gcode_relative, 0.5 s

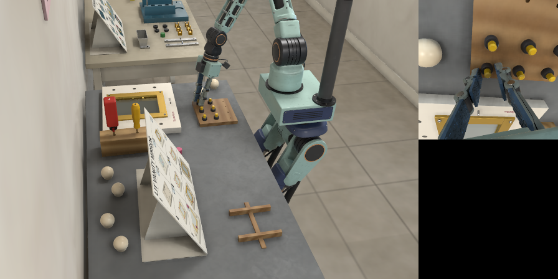R 336 -173 43, 25 10 -96, -39 92 0, 27. Base. Camera 698 1521 1109, -19 -78 -59, -98 21 3

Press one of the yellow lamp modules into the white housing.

G91 G1 X0.5 Y0.1 Z-0.3 A0.0 B0.0 C0.0 S0.3
